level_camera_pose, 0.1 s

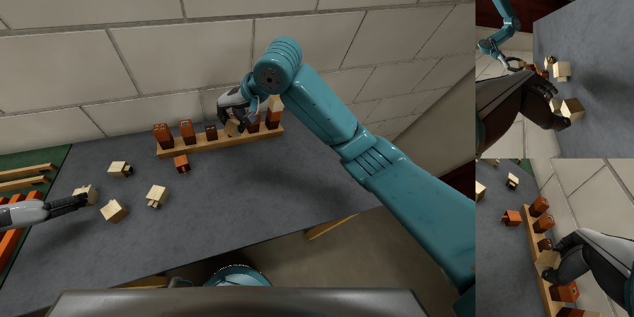R -11 314 364, 7 99 12, -80 -1 60, 34, tips 15 22 124, 21 71 125, 3 71 125. L -441 391 157, -12 76 63, -98 0 -18, 59, tips 15 -10 124, 21 -84 125, 4 -84 125. Base. Camera 458, 0 79 61, 100 0 0
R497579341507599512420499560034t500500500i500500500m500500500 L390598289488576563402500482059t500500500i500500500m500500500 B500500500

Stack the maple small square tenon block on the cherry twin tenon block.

R502574348489599493432497573019t502526493i499485496m500490497
